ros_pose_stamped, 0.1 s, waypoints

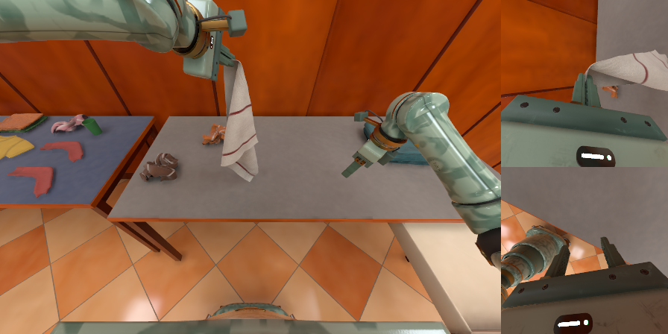R 484 -317 1003, 14 11 -98, 63 -77 0, 59. L 586 51 1268, 80 -36 -49, -44 20 -87, 2. Base. Head 0 48. Camera 139 0 1389, 67 0 -74, 0 -100 0
right_pose: {position: {x: 0.4842, y: -0.3169, z: 1.0031}, orientation: {x: -0.938, y: -0.336, z: -0.085, w: 0.030}}
right_gripper: {position: 0.0588}
left_pose: {position: {x: 0.5856, y: 0.0507, z: 1.2679}, orientation: {x: -0.468, y: 0.724, z: -0.425, w: 0.276}}
left_gripper: {position: 0.0019}
base: {forward: 0.0000, left: 0.0000, turn_left: 0.000}
head: {pan: -0.001, tilt: 0.835}

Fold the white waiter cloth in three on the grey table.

right_pose: {position: {x: 0.4843, y: -0.3169, z: 1.0037}, orientation: {x: -0.940, y: -0.328, z: -0.087, w: 0.030}}
left_pose: {position: {x: 0.5886, y: 0.0390, z: 1.2777}, orientation: {x: -0.463, y: 0.728, z: -0.425, w: 0.272}}
left_gripper: {position: 0.0000}
base: {forward: -0.0006, left: 0.0007, turn_left: 0.000}
head: {pan: -0.004, tilt: 0.831}
